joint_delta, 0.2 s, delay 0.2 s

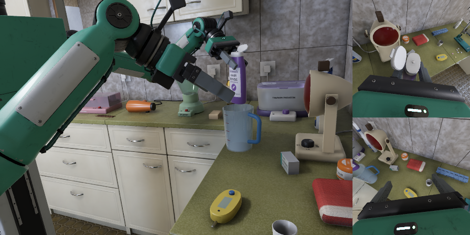R joints 57 21 -42 107 -139 80 22, 682 -27 301, 65 45 -61, 58 -82 1, 110. L joints 40 63 -20 107 -100 66 -4, 648 379 302, 65 -42 -63, -54 -84 0, 37. Torso joints 662. Camera 823 -497 395, -42 86 -28, 91 41 -10

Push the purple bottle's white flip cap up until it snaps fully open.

R500500500500500500500500 L415500496494478421470463
